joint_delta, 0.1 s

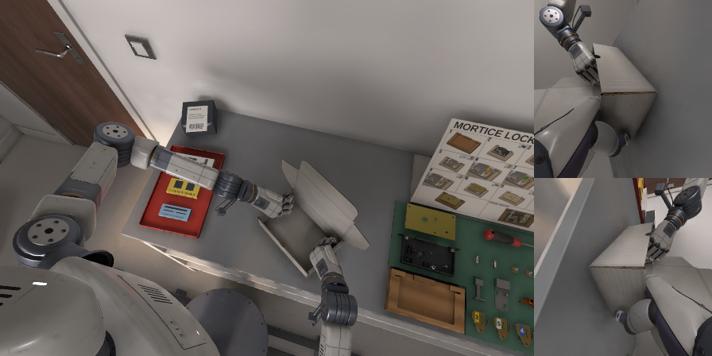R joints -2 33 -21 117 40 -47 -69, 493 -161 29, 68 -9 -73, 14 99 0, 4, tips 17 39 123, 21 57 124, 4 58 124, -13 58 121, -27 60 108. L joints 57 44 -93 106 34 -20 -27, 525 58 28, 67 -10 -73, 14 99 0, 4, tips 14 -38 123, 20 -56 123, 4 -57 124, -12 -57 121, -27 -58 109. Torso joints 777. Base. Camera 246 -159 946, 31 31 -90, 65 -76 -4

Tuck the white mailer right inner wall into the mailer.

R505498498503498492506497t502529486i499488495m501495498r500498499l500501501 L507504498506506499500496t506471486i500510495m501505497r500503499l500500500 B500500500
